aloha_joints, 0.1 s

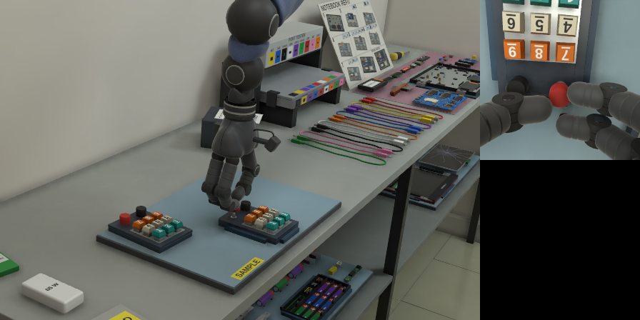R joints 103 6 -115 104 -64 6 98, 655 123 59, 1 0 -100, 2 100 0, 7, tips 0 -18 159, 15 15 161, -15 8 159. Torso joints 684. Base. Camera 38 1236 654, 44 -82 -37, -86 -50 7
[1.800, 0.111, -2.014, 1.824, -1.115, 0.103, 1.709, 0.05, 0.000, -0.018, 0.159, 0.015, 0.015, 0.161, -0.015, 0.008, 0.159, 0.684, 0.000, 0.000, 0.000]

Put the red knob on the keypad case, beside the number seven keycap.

[1.791, 0.108, -2.018, 1.820, -1.113, 0.095, 1.708, 0.00, 0.000, -0.015, 0.157, 0.015, 0.010, 0.159, -0.015, 0.008, 0.159, 0.684, 0.000, 0.000, 0.000]
